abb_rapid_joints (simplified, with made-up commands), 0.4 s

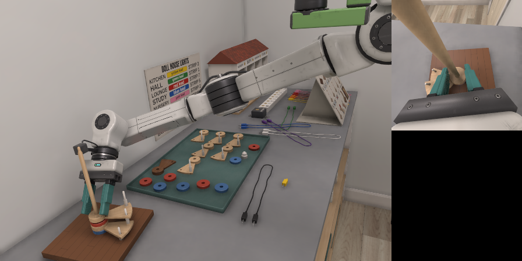R joints 4 66 -82 31 -63 74 -96, 901 321 82, -25 65 -72, 93 36 0, 38. Torso joints 405. Base. Camera 351 672 509, 51 -77 -38, -85 -51 -10
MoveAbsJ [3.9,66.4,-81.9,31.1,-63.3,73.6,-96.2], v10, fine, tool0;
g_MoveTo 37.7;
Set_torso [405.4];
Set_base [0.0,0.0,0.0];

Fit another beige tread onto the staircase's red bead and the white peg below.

MoveAbsJ [3.8,66.2,-81.9,30.7,-63.3,73.5,-96.5], v10, fine, tool0;
g_MoveTo 51.6;
Set_base [0.2,-0.2,0.0];
